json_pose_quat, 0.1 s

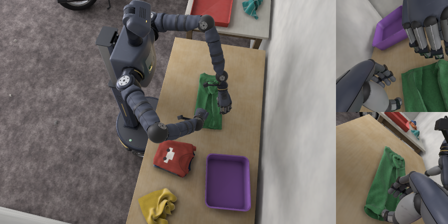R 449 -164 889, 1 11 -99, 10 99 11, 36, tips 15 21 125, 21 72 125, 4 72 125, -13 73 121, -28 74 110. L 571 -70 892, 2 -5 -100, -44 90 -6, 36, tips 15 -22 124, 21 -73 125, 4 -72 125, -12 -73 122, -28 -75 110. Base. Camera 469 -887 2382, -13 43 -89, 97 24 -2
{"right": {"position": [0.449, -0.164, 0.889], "rotation": [0.004, 0.053, 0.997, 0.053], "gripper": 0.036, "thumb": [0.015, 0.021, 0.125], "index": [0.021, 0.072, 0.125], "middle": [0.004, 0.072, 0.125], "ring": [-0.013, 0.073, 0.121], "little": [-0.028, 0.074, 0.110]}, "left": {"position": [0.571, -0.070, 0.892], "rotation": [0.003, -0.224, 0.974, -0.028], "gripper": 0.036, "thumb": [0.015, -0.022, 0.124], "index": [0.021, -0.073, 0.125], "middle": [0.004, -0.072, 0.125], "ring": [-0.012, -0.073, 0.122], "little": [-0.028, -0.075, 0.110]}, "base": [0.000, 0.000, 0.000]}

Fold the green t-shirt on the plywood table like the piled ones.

{"right": {"position": [0.447, -0.161, 0.883], "rotation": [-0.001, 0.009, 0.999, 0.038], "little": [-0.027, 0.075, 0.110]}, "left": {"position": [0.577, -0.096, 0.883], "rotation": [0.004, -0.220, 0.975, -0.023], "middle": [0.004, -0.073, 0.125], "ring": [-0.012, -0.072, 0.122]}, "base": [0.000, 0.000, -0.001]}
